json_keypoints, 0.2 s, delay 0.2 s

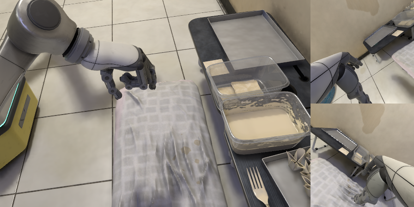R 669 -218 345, 13 0 -99, 99 0 13, 40, tips 12 12 134, 16 89 136, 7 47 81, -11 43 71. L 632 282 406, 0 0 -100, -100 0 0, 104, tips 9 10 133, 25 -112 135, 6 -113 135, -11 -113 131. Camera 701 -639 750, 1 67 -74, 99 -11 -8
{"right": {"points": [652.9, -218.0, 464.0, 638.9, -218.3, 341.1, 698.6, -218.0, 349.1], "thumb": [12.2, 11.6, 134.2], "index": [16.2, 88.9, 135.7], "middle": [6.5, 47.1, 80.5], "ring": [-10.9, 43.2, 71.4]}, "left": {"points": [632.4, 281.4, 525.6, 570.3, 281.5, 405.7, 694.0, 281.5, 405.5], "thumb": [8.8, 10.0, 133.1], "index": [24.9, -112.4, 134.9], "middle": [6.5, -112.6, 135.3], "ring": [-11.3, -113.1, 131.3]}}

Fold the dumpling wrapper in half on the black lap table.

{"right": {"points": [705.0, -146.4, 432.1, 705.5, -145.9, 308.6, 762.1, -145.2, 322.5], "thumb": [12.1, 13.4, 134.2], "index": [16.2, 87.9, 135.7], "middle": [6.5, 47.1, 79.5], "ring": [-10.9, 44.2, 71.4]}, "left": {"points": [632.2, 281.5, 525.8, 570.2, 281.6, 405.9, 693.9, 281.4, 405.8]}}
